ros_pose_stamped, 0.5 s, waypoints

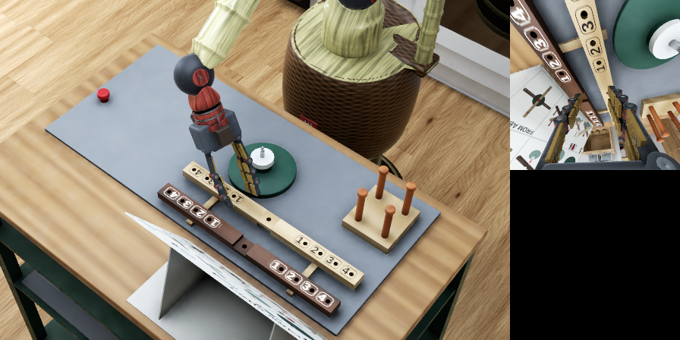R 669 154 975, 10 50 -86, -97 24 3, 50. Camera 1472 869 2346, -49 -41 -77, -64 77 0
pose: {position: {x: 0.6690, y: 0.1539, z: 0.9750}, orientation: {x: -0.591, y: 0.762, z: 0.172, w: 0.201}}
gripper: {position: 0.0504}

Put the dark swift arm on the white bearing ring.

pose: {position: {x: 0.7309, y: 0.1767, z: 0.9420}, orientation: {x: -0.680, y: 0.673, z: 0.205, w: 0.207}}
